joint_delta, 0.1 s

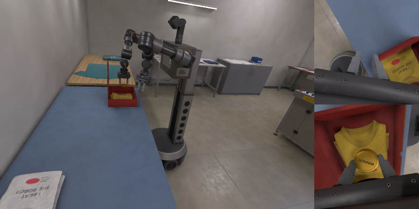R joints 105 2 -127 94 -52 13 -89, 515 -61 141, 0 1 -100, -100 0 0, 54. L joints 110 13 -117 137 -78 -7 75, 407 195 201, 21 22 -95, 72 -70 0, 28. Torso joints 789. Base. Camera 701 1377 714, -32 -83 -46, -95 30 12

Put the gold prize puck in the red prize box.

R500497501498499501501490 L500503499502500498499500 B500500476
